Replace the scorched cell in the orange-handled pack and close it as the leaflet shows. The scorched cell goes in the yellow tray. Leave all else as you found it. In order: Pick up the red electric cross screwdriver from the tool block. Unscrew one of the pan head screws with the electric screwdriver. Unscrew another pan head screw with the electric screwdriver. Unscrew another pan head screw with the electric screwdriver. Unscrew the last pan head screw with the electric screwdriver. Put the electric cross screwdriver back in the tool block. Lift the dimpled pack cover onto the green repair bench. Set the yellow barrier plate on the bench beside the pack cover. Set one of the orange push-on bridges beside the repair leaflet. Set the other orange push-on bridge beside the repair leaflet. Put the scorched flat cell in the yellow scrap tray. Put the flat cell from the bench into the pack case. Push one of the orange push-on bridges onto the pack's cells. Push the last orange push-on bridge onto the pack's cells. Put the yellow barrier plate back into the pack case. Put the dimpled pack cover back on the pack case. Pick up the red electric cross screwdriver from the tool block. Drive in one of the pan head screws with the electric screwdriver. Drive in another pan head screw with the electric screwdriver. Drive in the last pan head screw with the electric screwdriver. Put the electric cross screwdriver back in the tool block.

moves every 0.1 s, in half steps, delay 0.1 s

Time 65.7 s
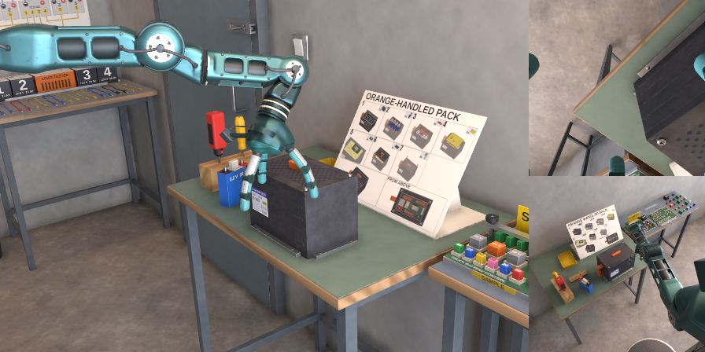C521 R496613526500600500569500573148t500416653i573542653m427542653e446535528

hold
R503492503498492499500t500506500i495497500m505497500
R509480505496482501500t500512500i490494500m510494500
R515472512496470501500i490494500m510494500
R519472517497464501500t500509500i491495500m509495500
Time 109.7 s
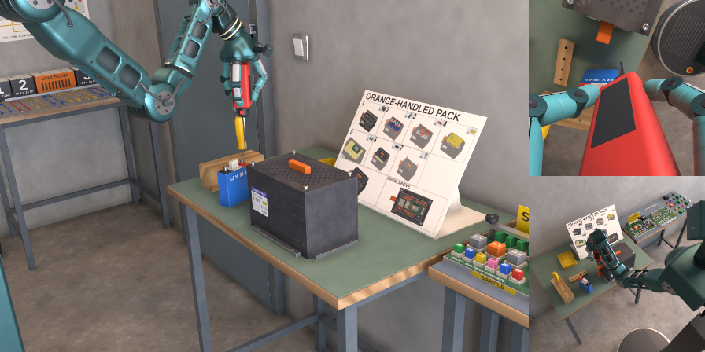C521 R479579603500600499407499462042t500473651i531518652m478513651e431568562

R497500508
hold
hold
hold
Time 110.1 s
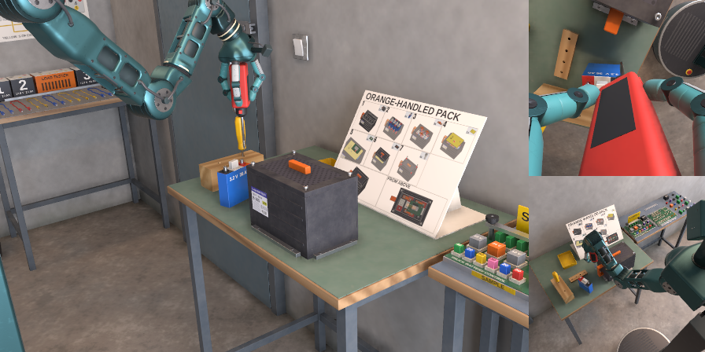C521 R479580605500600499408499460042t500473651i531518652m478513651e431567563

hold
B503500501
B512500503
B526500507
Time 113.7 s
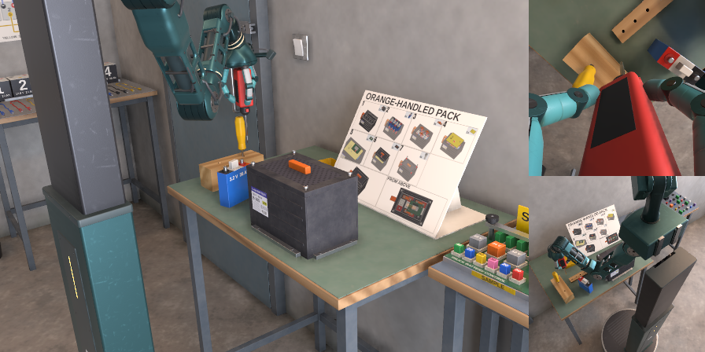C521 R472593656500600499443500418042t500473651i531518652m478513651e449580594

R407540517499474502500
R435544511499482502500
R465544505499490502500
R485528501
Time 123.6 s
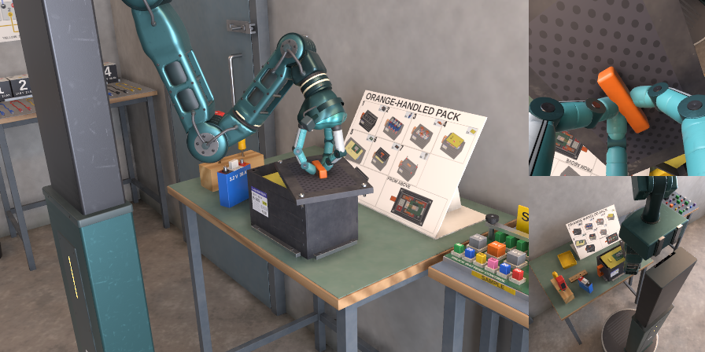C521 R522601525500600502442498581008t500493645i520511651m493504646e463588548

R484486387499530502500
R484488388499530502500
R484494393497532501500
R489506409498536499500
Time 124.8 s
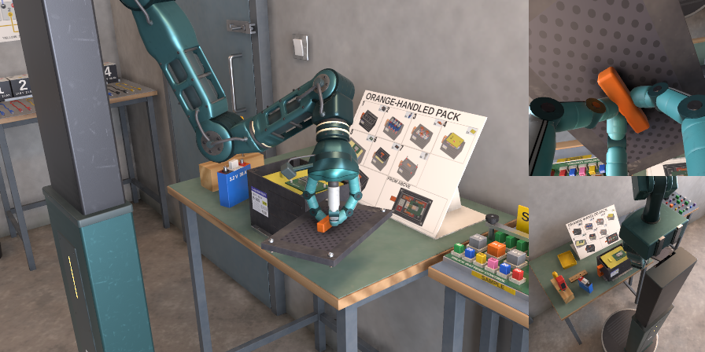C521 R524618495500600503515497599008t500493645i520511651m493504646e471584536

R538586562502540501500
R535586557502536501500
R531586551502530501500
R520578533502520501500
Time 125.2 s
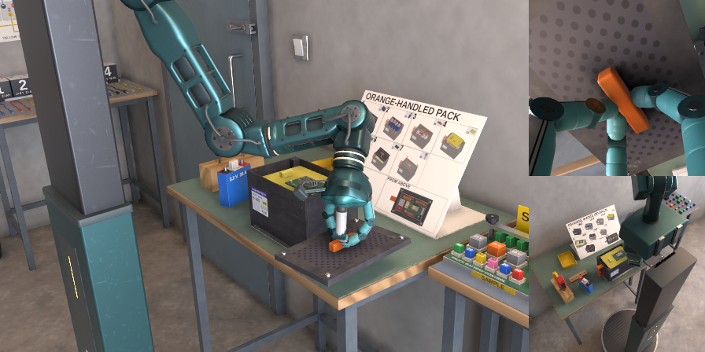C521 R532637507500600504541496591008t500493645i520511651m493504646e475583540

R509564516500510500500
R502546505501504498500
R499532502
R501516498
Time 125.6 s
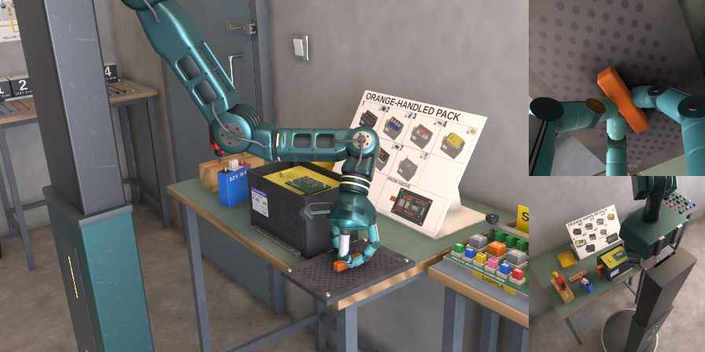C521 R534650511500600505547496588008t500493645i520511651m493504646e479582540

hold
hold
hold
Rt500486499i498499496m491505499
Rt500489496i508505498
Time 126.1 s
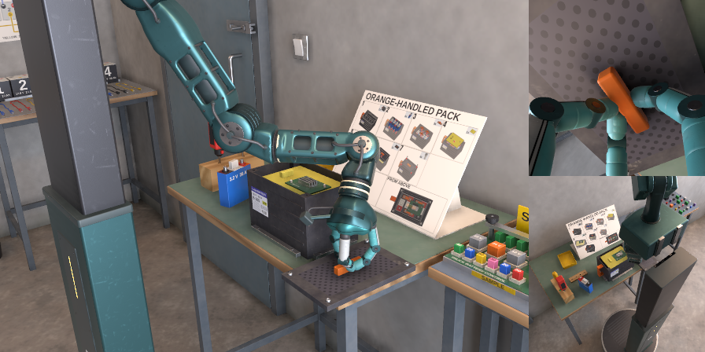C521 R534651510500600505547496588008t500493645i520511651m493504646e479582540

Rt500489497
Rt500487498i510506498m492505498
R497502501t500490505i507504502m487508503
Rt500491508i502501503m487508506
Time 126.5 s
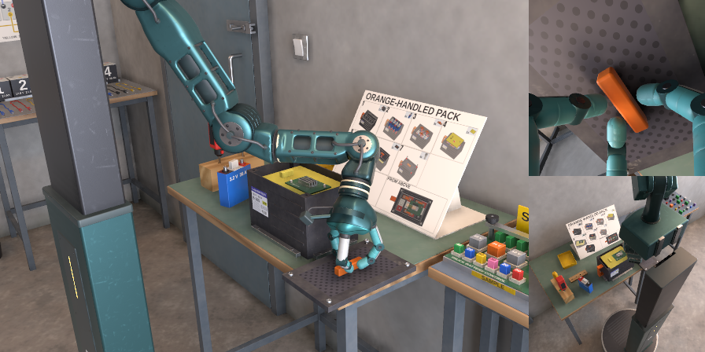C521 R534651510501600505547496588029t500480641i527515648m485509644e479582540

Rt500497508i498499504m493504506
Rt500497506m498501504
Ri496498502m500500503
Ri495497502
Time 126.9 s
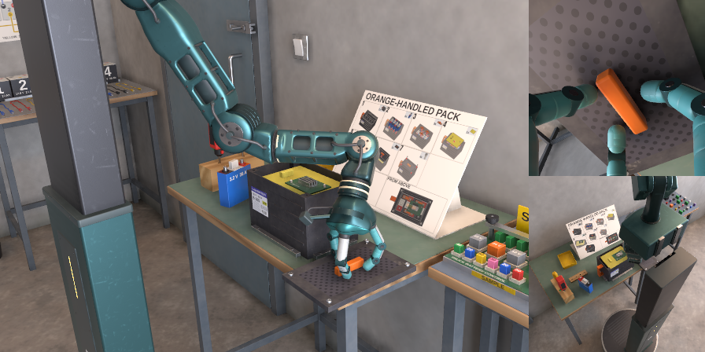C521 R534651510500600505547496588045t500470651i529517652m474515650e479582540

Ri494496501
Ri494496501
R501500498t500501501i499499499m501499501
R501478498t500502500i497498498m503498499
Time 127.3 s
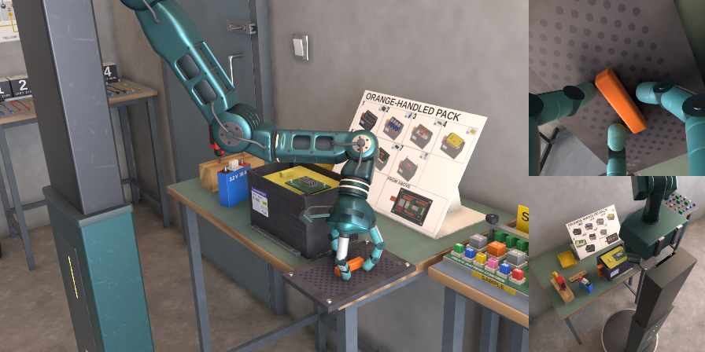C521 R533650511500600505547495588043t500469652i524514653m473515652e479582540

R502450501500498500500t500507498i492495496m510495497
R502426507498484499500t500501500i502501500m501500500
R501422515498470499500
R500430519498462499500
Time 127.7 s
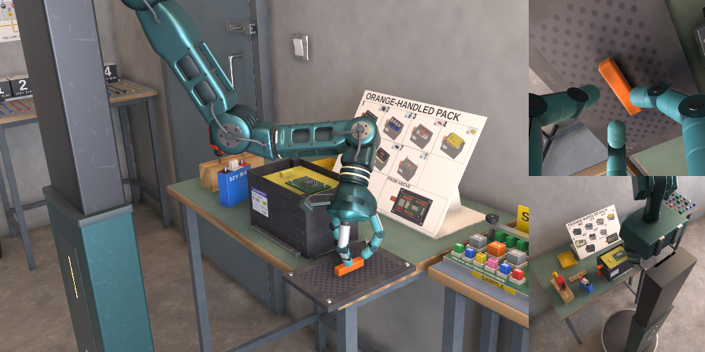C521 R534642511501600504543496590032t500474651i519511651m479512651e477582541

R502440520498460499500
R502448520498460499500
R501454522500460500500
R500456523500458500500
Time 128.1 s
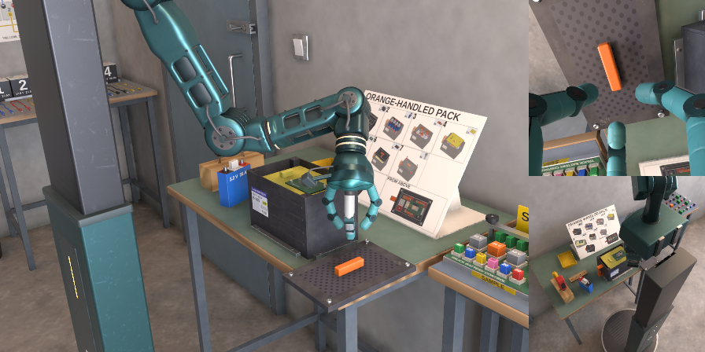C521 R534627515500600503514497599041t500471652i525515652m475514652e473585544

R496460528500458500500
R495462532501460498500
R493464533501460498500
R491466537498460499500
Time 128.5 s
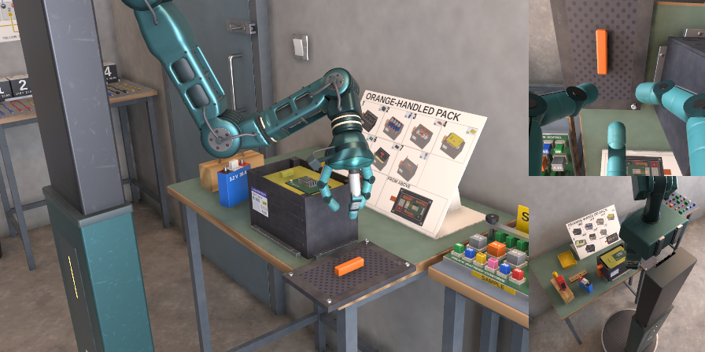C521 R534620520500600503488497599041t500471652i525515652m475514652e471586546

R491468539498460499500
R490470541500460500500
R487472542500458500500
R487474544500458500500
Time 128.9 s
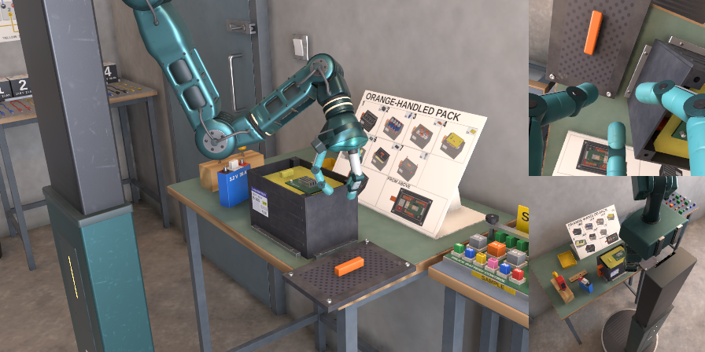C521 R532613528500600502460498591041t500471652i525515652m475514652e467587548

R484476547501460498500
R481476548501460498500
R480478550500460500500
R478482552500460500500
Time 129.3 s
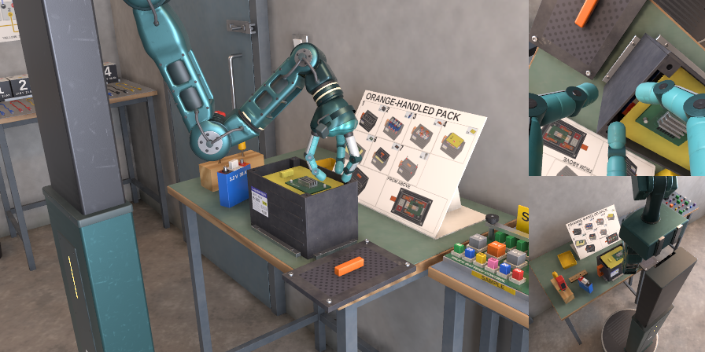C521 R528607539500600501432500573041t500471652i525515652m475514652e462589551

R475484553500460500500
R473486554500460500500
R470488557502460501500
R465492558502460501500
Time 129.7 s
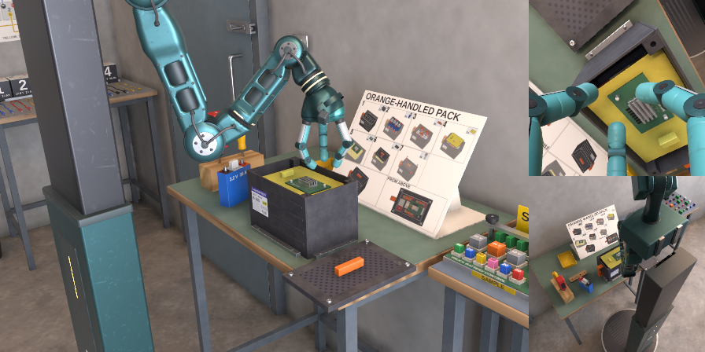C521 R524604549501600500416500554041t500471652i525515652m475514652e459590553

R462496561500458500500
R459500564500458500500
R456504567500460500500
R454510566500460500500
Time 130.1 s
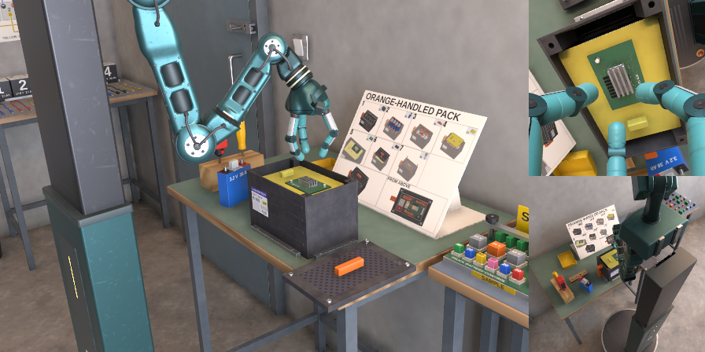C521 R516603561501600500404501527041t500471652i525515652m475514652e453591554

R454516565499460502500
R463526553499468502500
R472530539502478501500
R485522520502488501500
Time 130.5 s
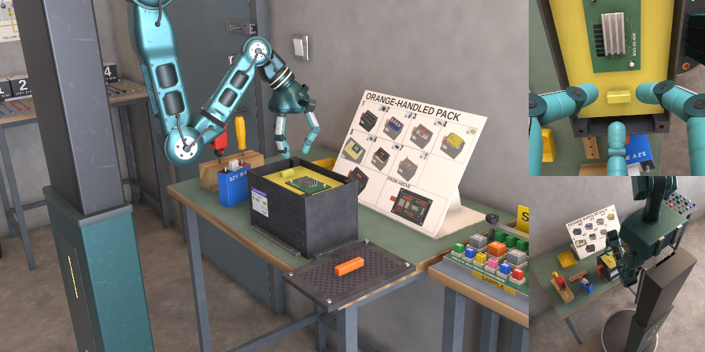C521 R507606574500600499400500500041t500471652i525515652m475514652e445592553

hold
R500502500
hold
R500506500t500501500i498499500m501499500
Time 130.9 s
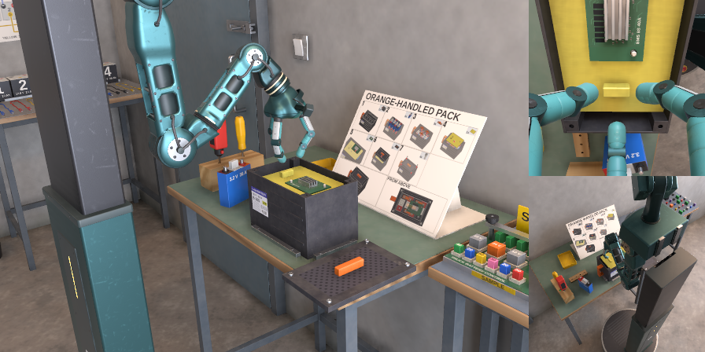C521 R505609577500600499400500495041t500471652i525515652m475514652e441592552

R502528501t500505499i494496498m506496498
R502554501t500501500i499499500m501499500
R500558500502502501500t500506498i493496497m507496497
R500548500t500498501i502501501m498501501
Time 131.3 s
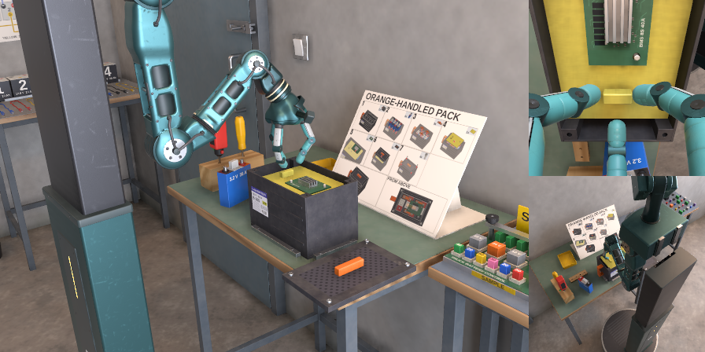C521 R506615577500600499400500495034t500474652i522513651m478512651e439592550

R500526500
Rt500497501
hold
hold
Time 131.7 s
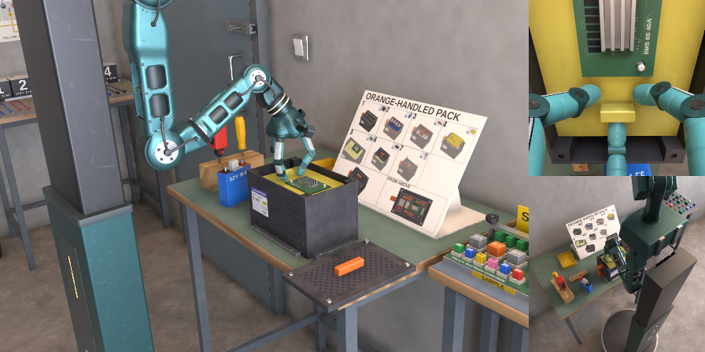C521 R506621577500600500400500495037t500473652i523513652m477513652e435592549

Rt500504500i496498500m504498500
hold
Rt500504500
R500502500t500505500i496498500m504498500
Ri496498500m504498500
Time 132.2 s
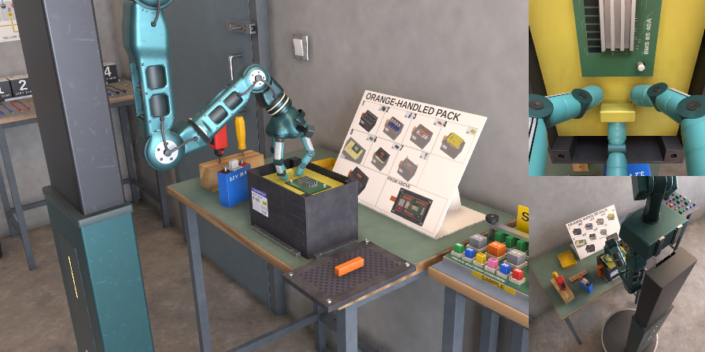C521 R505621577500600500400500495029t500477652i520511652m480512652e435592549

Rt500504500i496498500m499500500
Rt500505500i496498500
Ri496498500
Rt500504500i496498500m499500500
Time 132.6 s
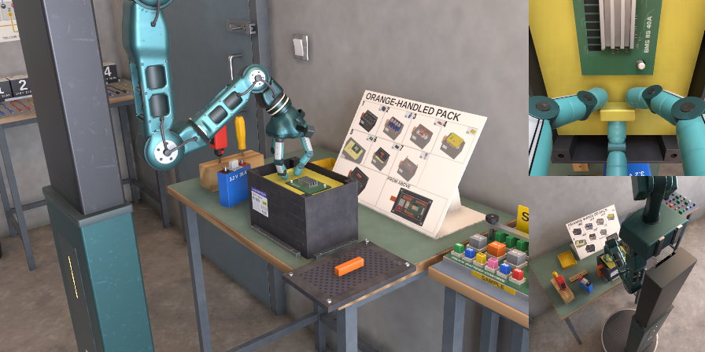C521 R505621577500600500400500495022t500483652i515509652m480511652e435592549

Rt500504500i496498500
Rt500504500i496498500
Rt500504500i496498500
Rt500500501i496498500
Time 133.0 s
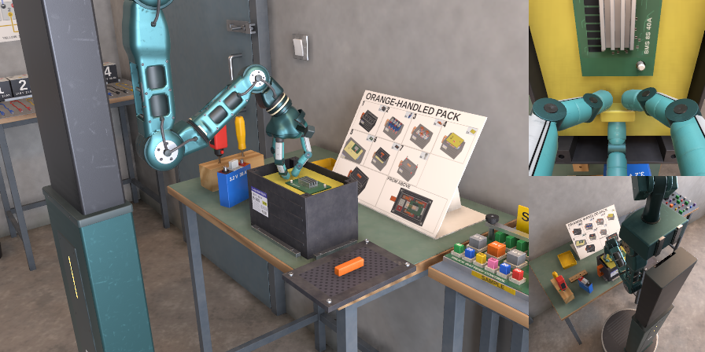C521 R506621577500600500400500495015t500488652i511506653m480512652e435592549

Rt500499500i496497500
Ri495497500
Ri495497500
Rt500501500i498499499
Rt500513493i485491489m516491492
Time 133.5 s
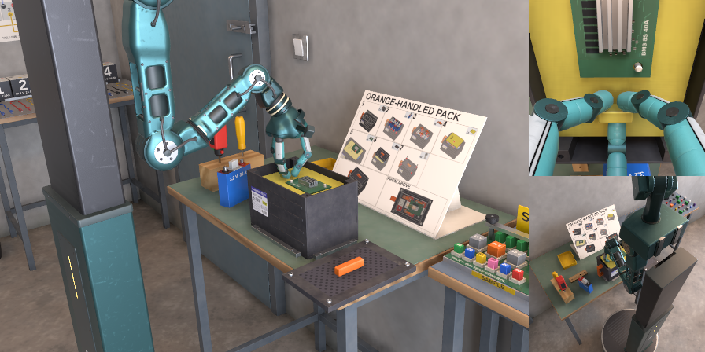C521 R505621577500600500400500496014t500487653i508504653m479512653e435592549

Rt500524486i472484476m530483481
Rt500529479i465480464m538478470
Rt500525481i466480466
R502498501t500525482m536479472
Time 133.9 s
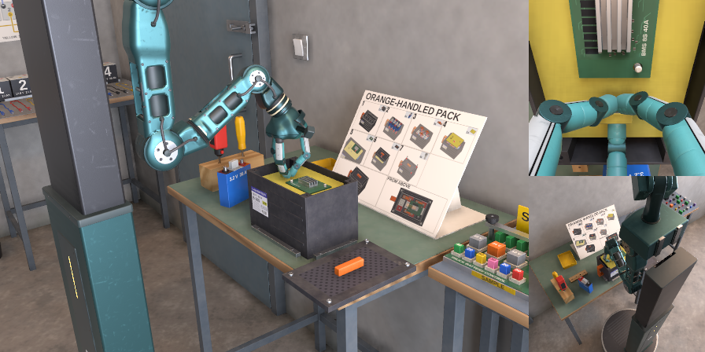C521 R505621577499600500400499495006t500494649i505503651m482511651e435592549

R502490501
R502476501
R502464501
R502456501
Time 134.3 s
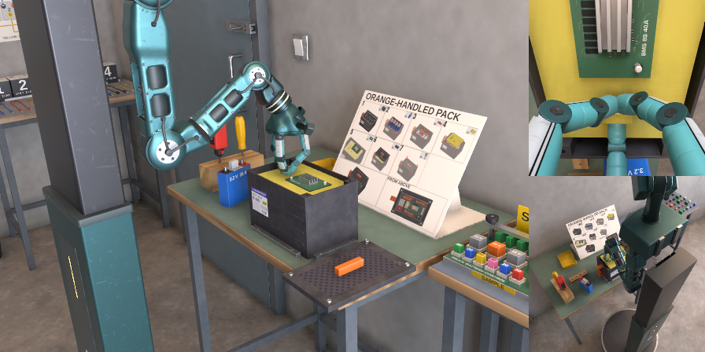C521 R505618577499600500400499495005t500494649i505503651m482511651e437592550

R506448496500506500500
R513440488499516502500
R521444477499528504500
R527456471499534504500
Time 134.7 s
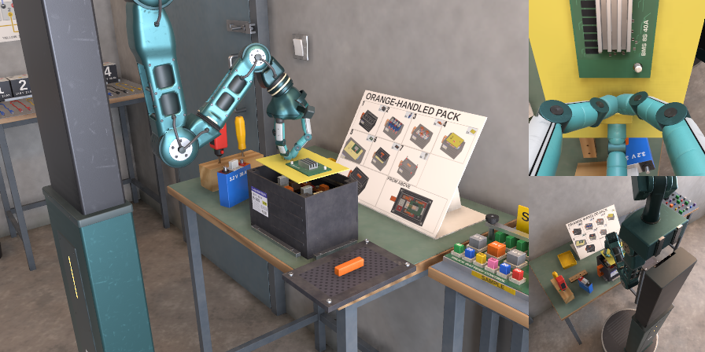C521 R508606575499600501400498506005t500494649i505503651m482511651e446592554

R536470457497538503500
R545476444497540501500
R554482430497540501500
R562484420497540501500
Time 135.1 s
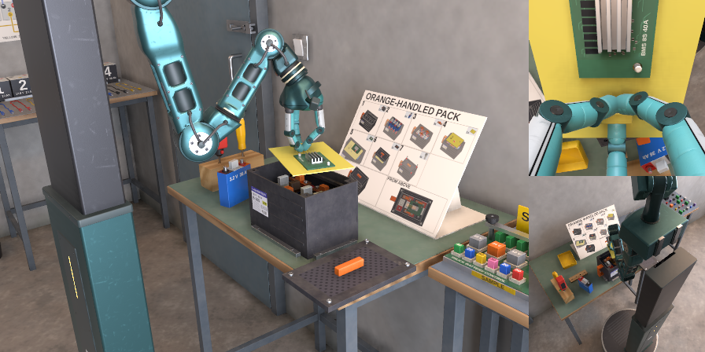C521 R517601564497600501406497533005t500494649i505503651m482511651e457590556

R564488414497538501500
R563490416497538501500
R557496422496538501500
R550500430496540501500
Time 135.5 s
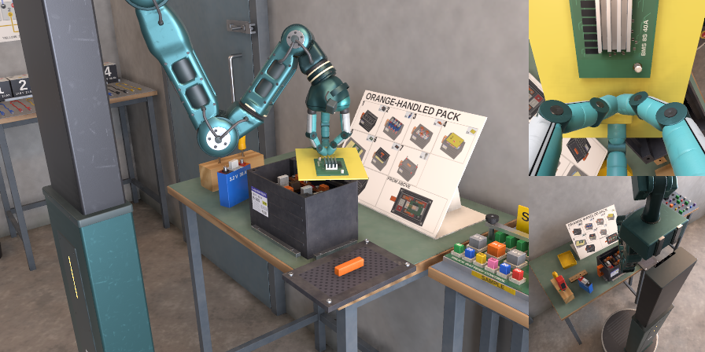C521 R528600548496600501417496555005t500494649i505503651m482511651e467587554

R542504439496540501500
R535504447496540501500
R530508455496538501500
R526512460496538501500
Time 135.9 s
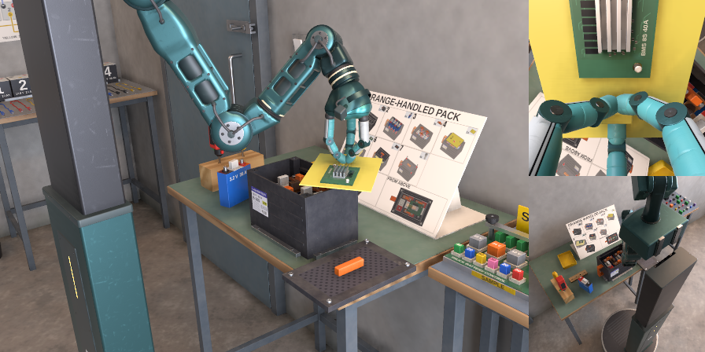C521 R536601536495600501436496577005t500494649i505503651m482511651e476584550

R523516464496538501500
R520516467496540501500
R517524468497540501500
R517534468498540499500
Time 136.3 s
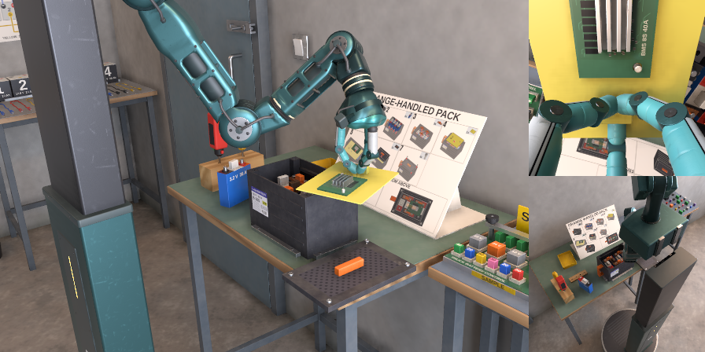C521 R541604528494600500460497591005t500494649i505503651m482511651e481581548

R517556470496538501500
R516578472496536501500
R512596477497530501500
R508606484497520501500
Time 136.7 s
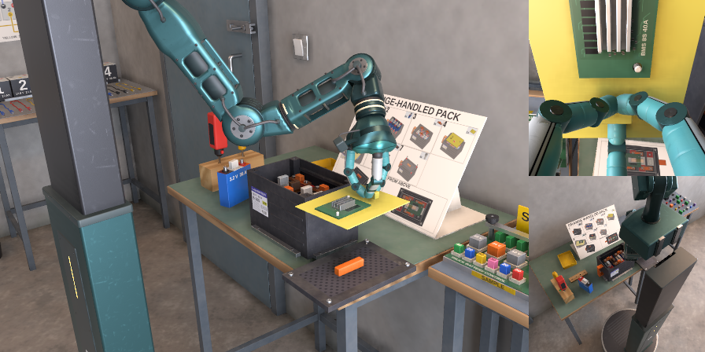C521 R544618522493600500485499599005t500494649i505503651m482511651e483580546

R505600491497512501500
R501582496
R501552498
R500524500500502500500
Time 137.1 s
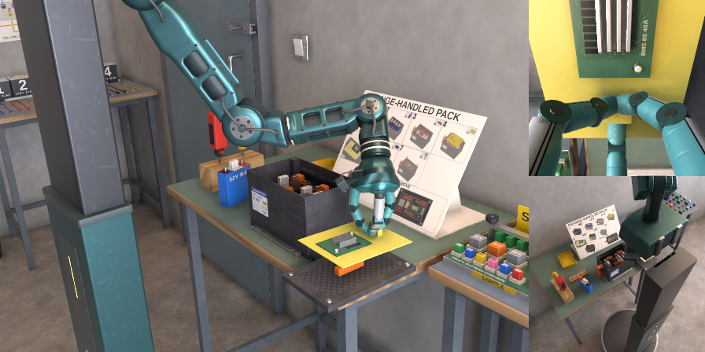C521 R545637520492600500493499600005t500494649i505503651m482511651e483580546

hold
hold
hold
R494518500502498494500
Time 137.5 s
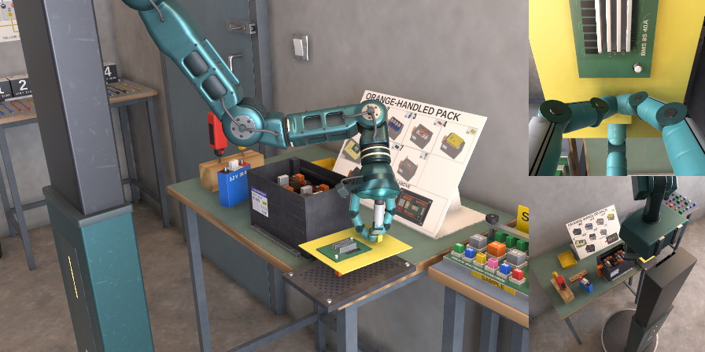C521 R545638520492600500494499600005t500494649i505503651m482511651e483580546

R489538501503498491500
R489540501
R496526499501500498500
R500512500
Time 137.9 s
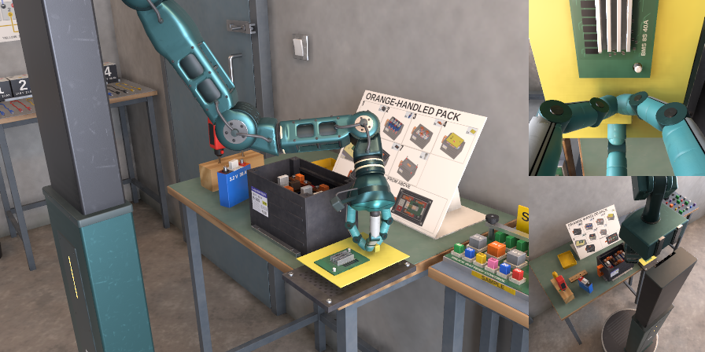C521 R544645520497600502493498600005t500494649i505503651m482511651e479582545

R502504501
hold
hold
Rt500506495i481489485m520488488
Rt500482503i508505500m490506500
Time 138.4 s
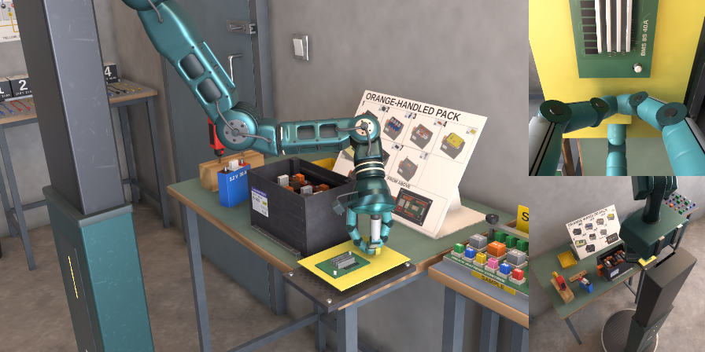C521 R544646520497600502493498600005t500494649i505503651m482511651e480582545

Rm491505499
Rt500482503i509505499m491505498
Ri509505499m494503500
Rt500492500i512507501m501500501
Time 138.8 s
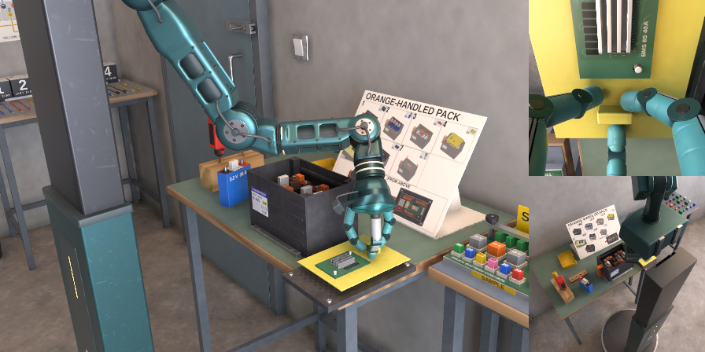C521 R544646520497600502493498600029t500476652i512507650m474515650e480582545

Rt500493501i511506503m503498502
Rt500496500m505497501
Rt500501501i503502502
Rt500505500
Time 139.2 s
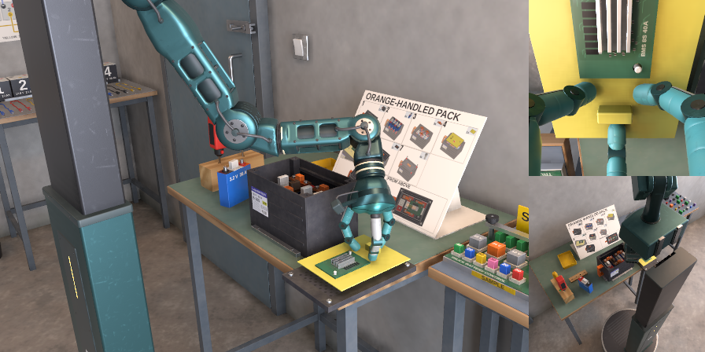C521 R544646520497600502493498600040t500469652i523513652m476514651e480582545

hold
Rt500506499i501501500
R500498500t500499500i501500500m499500501
R500476500t500498500
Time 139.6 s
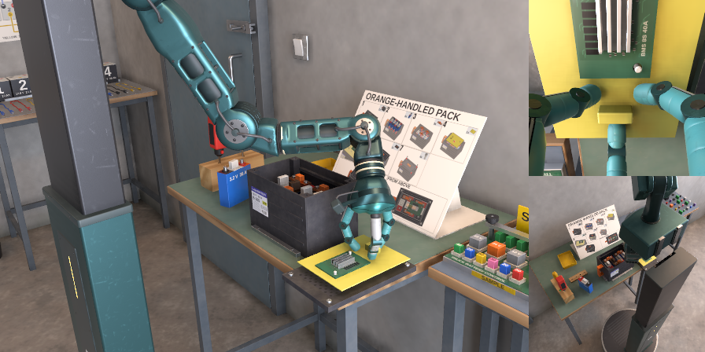C521 R544646520497600502493498600035t500475652i523514652m477513651e480582545

R498450499501498498500
R489428502501488498500
R477422505501476498500
R470428507500466500500
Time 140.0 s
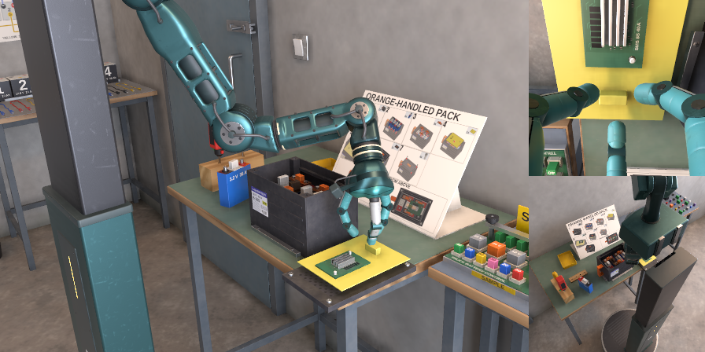C521 R542633521498600502485498599038t500472652i524514652m476514652e476584546

R468440506500462500500
R467446510500460500500
R464446517501460498500
R458442530501460498500
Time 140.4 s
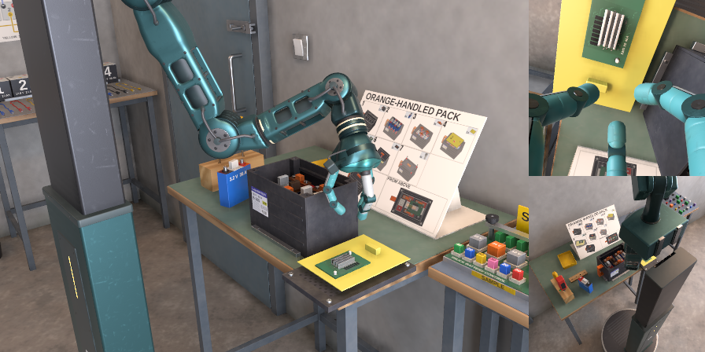C521 R535620523499600501459498591038t500472652i524514652m476514652e468587547

R453440543500460500500
R451446555500460500500
R451456561500462500500
R452468564500462500500
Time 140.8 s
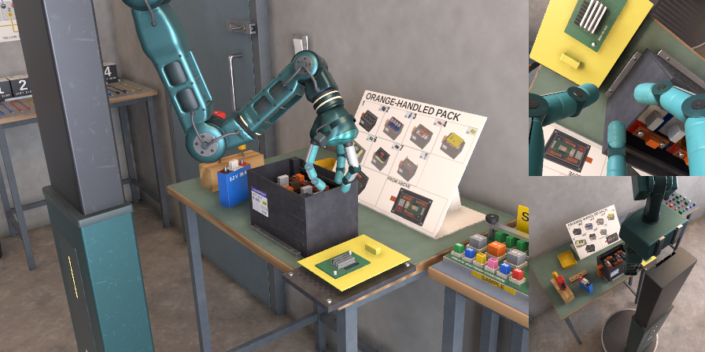C521 R527610531500600500437499578038t500472652i524514652m476514652e462589549

R452478564500462500500
R453486562502462501500
R456492561502462501500
R463494551501468498500
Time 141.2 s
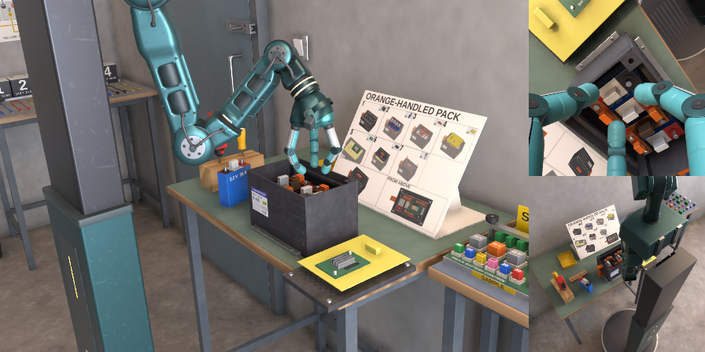C521 R517606545500600500418500558038t500472652i524514652m476514652e454591552

R474496540501476498500
R486498523502486501500
hold
hold
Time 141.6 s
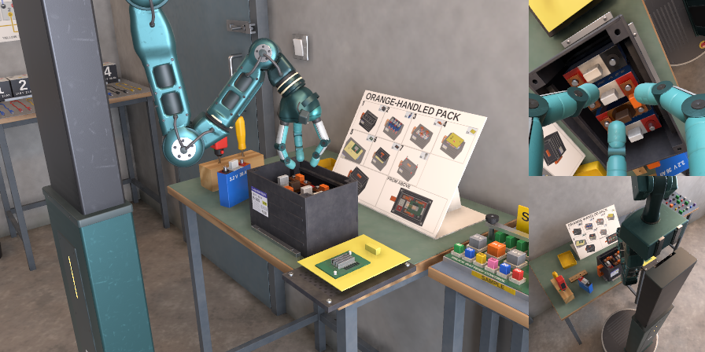C521 R512605552501600500411501545038t500472652i524514652m476514652e448592552

hold
R504496531500494500500t500503500i498499500m502499500
R507492564500488500500t500505500i496497500m504498500
R512494593500482500500t500505500
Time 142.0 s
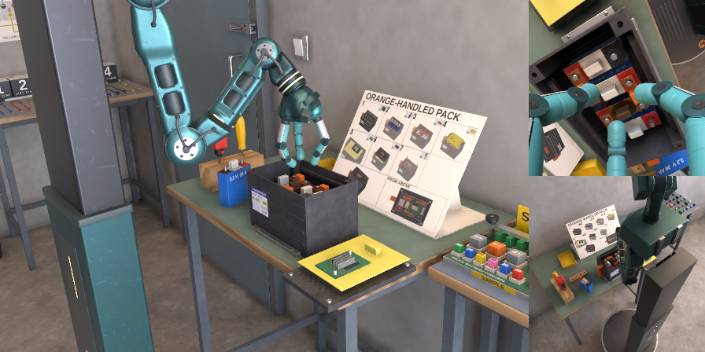C521 R513605555500600500409500542036t500474652i523513653m477513652e448591552

R516500605500478500500t500503499i496498499m503498499
R516504612500476500500t500512495i484491493m515491493
R516506613500476500500t500503499i497498499m503498499
R516506612502476501500t500509497i489494495m511494495
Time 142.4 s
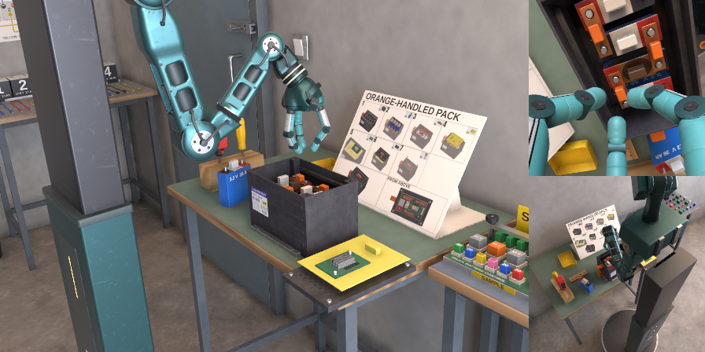C521 R517605580500600499403501526013t500484650i512507649m487507649e455590560

R516508607503478499500t500494503i507504504m493504504
R515506592503480499500
R509506571502486501500
R506502538502492501500i504502501
